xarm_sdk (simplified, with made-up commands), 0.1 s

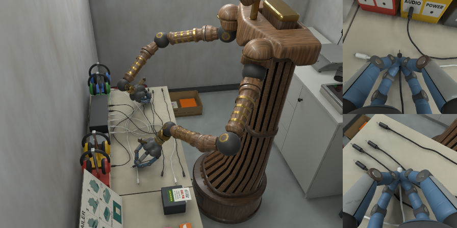R 615 -283 40, -59 -38 -72, 4 87 -49, 2, tips 0 -10 177, 9 1 177, 3 11 177, -12 -3 177. L 728 333 39, 68 15 -72, 65 -57 49, 3, tips 0 10 178, 10 0 178, 3 -13 179, -13 3 179. Base. Camera 723 1539 1381, -12 -76 -63, -99 15 1
right.set_servo_cartesian([615.3, -283.0, 39.9, -145.6, -29.6, 158.5])
right.set_gripper_position(9)
right.move_thumb(0.0, -10.2, 176.7)
right.move_index(9.4, 0.8, 177.1)
right.move_middle(3.2, 11.5, 176.8)
right.move_ring(-12.1, -3.2, 177.5)
left.set_servo_cartesian([728.1, 333.4, 39.2, 145.6, -29.3, 67.1])
left.set_gripper_position(14)
left.move_thumb(0.0, 9.7, 178.0)
left.move_index(9.7, -0.2, 177.6)
left.move_middle(2.6, -13.1, 179.3)
left.move_ring(-12.7, 2.6, 179.5)
base.move(0.0, 0.0, 0.0)

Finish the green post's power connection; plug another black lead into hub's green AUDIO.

right.set_servo_cartesian([614.6, -282.6, 58.6, -145.6, -29.6, 163.5])
right.set_gripper_position(0)
right.move_thumb(0.0, -4.2, 173.0)
right.move_index(-1.8, 0.5, 170.0)
right.move_middle(0.3, 0.2, 170.7)
right.move_ring(0.9, -0.2, 170.5)
left.set_servo_cartesian([727.0, 326.5, 57.4, 145.6, -29.2, 62.1])
left.move_thumb(0.0, 11.4, 179.1)
left.move_index(11.3, 0.1, 178.5)
left.move_middle(-1.4, -11.1, 178.3)
left.move_ring(-10.7, -1.4, 178.5)
base.move(0.1, -0.1, 0.0)
